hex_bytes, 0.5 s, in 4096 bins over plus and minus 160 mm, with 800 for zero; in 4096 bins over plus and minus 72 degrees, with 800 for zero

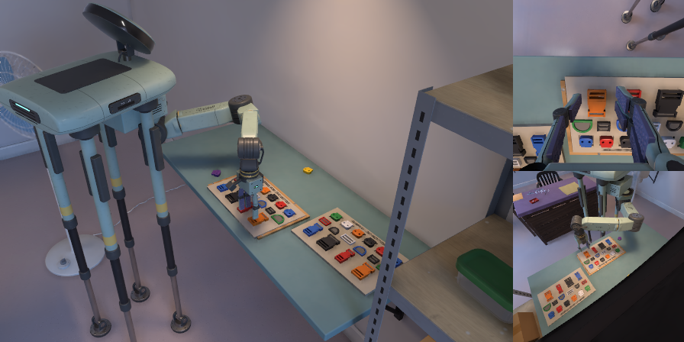R -20 970 1219, 1 100 0, -54 0 84, 56. Base. Camera 1042, 0 55 83, 100 0 0

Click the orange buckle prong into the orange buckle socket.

782A21406800800800529800800800
